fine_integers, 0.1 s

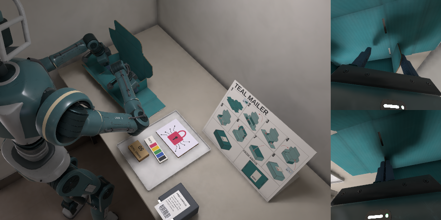R 508 -87 43, 31 -10 -95, 30 96 0, 2. L 577 134 47, 33 -11 -94, 64 76 13, 80. Base. Camera -225 -775 1234, 48 33 -81, 55 -83 -2
50775,-8682,4268,4197,27841,-764,223,57712,13362,4683,9829,26101,181,7957,0,0,0

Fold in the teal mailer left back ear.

50734,-8692,3765,4193,28049,-801,0,56884,10279,3991,5528,27541,-576,7934,-4,-2,0
